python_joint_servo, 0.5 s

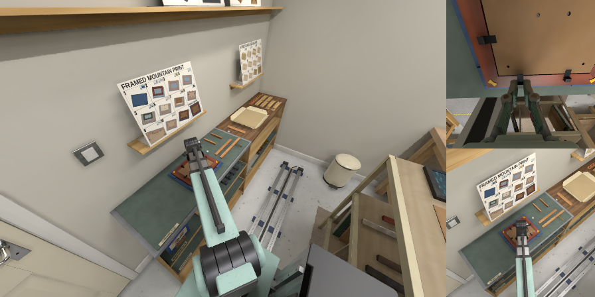R joints 37 86 48 48 -4 -92 -37, 464 -336 71, -12 0 -99, 0 -100 0, 11. Torso joints 664. Base. Head -56 42. Camera 1 100 841, 41 -62 -67, -83 -55 0
arm.servo_j([0.650, 1.505, 0.048, 0.048, -0.073, -1.598, -0.650])
arm.gripper.move(0.011)
torso.move(0.664)
base.move(0.000, 0.000, 0.000)
head.move(-0.985, 0.734)

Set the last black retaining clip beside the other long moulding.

arm.servo_j([0.656, 1.481, 0.047, 0.047, -0.073, -1.573, -0.653])
arm.gripper.move(0.000)
